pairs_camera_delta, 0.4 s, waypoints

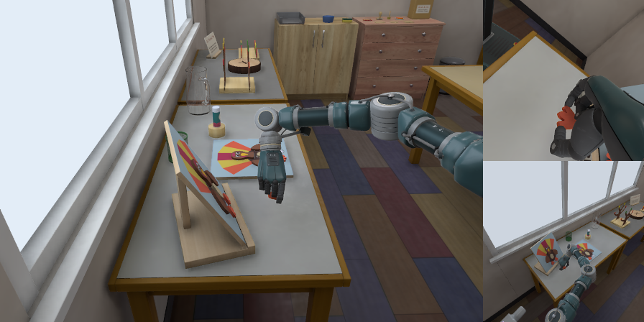R 103 105 1017, 3 86 51, 2 51 -86, 20, tips 16 23 107, 17 70 108, 6 45 62, -10 43 56, -22 42 51. Base. Camera 685, -1 -86 -51

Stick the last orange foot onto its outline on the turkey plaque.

position x=+0 y=+0 z=+0 grip=-15 thumb thumb_x=+0 thumb_y=+5 thumb_z=-1 index index_x=+1 index_y=-7 index_z=-3 middle middle_x=+0 middle_y=+0 middle_z=+0 ring ring_x=+0 ring_y=-1 ring_z=+0 little little_x=+1 little_y=-1 little_z=+0 | base forward=-7 left=-25 turn_left=+0.0
